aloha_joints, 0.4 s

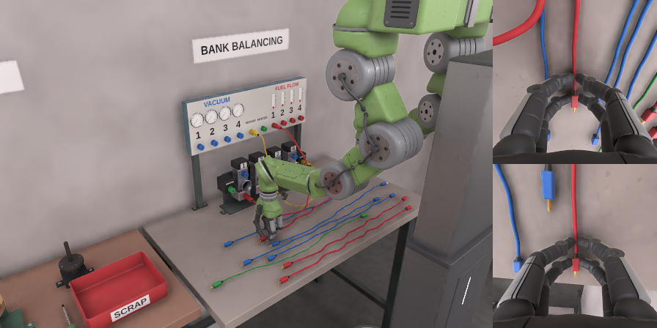R joints 25 -2 43 40 29 -96 -4, 467 -380 796, 0 -1 -100, 99 14 0, 1, tips 18 -6 148, 18 11 148, -18 12 146, -18 -10 146. L joints 2 -35 63 52 29 -95 32, 389 206 796, 0 0 -100, -100 -8 0, 1, tips 18 8 148, 18 -9 148, -18 -11 146, -18 12 146. Torso joints 820. Base. Camera -445 889 1590, 73 -52 -43, -59 -81 -3
[0.030, -0.616, 1.108, 0.899, 0.503, -1.665, 0.550, 0.01, 0.018, 0.008, 0.148, 0.018, -0.009, 0.148, -0.018, -0.011, 0.146, -0.018, 0.012, 0.146, 0.437, -0.034, 0.743, 0.695, 0.504, -1.682, -0.068, 0.01, 0.018, -0.006, 0.148, 0.018, 0.011, 0.148, -0.018, 0.012, 0.146, -0.018, -0.010, 0.146, 0.820, 0.000, 0.000, 0.000]

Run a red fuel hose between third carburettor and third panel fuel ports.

[0.028, -0.686, 1.196, 0.956, 0.550, -1.762, 0.529, 0.00, 0.018, -0.023, 0.128, 0.018, 0.033, 0.118, -0.018, 0.027, 0.121, -0.018, -0.027, 0.121, 0.438, -0.108, 0.865, 0.749, 0.566, -1.820, -0.062, 0.00, 0.018, 0.024, 0.128, 0.018, -0.031, 0.119, -0.018, -0.027, 0.121, -0.018, 0.027, 0.121, 0.820, 0.000, 0.000, 0.000]
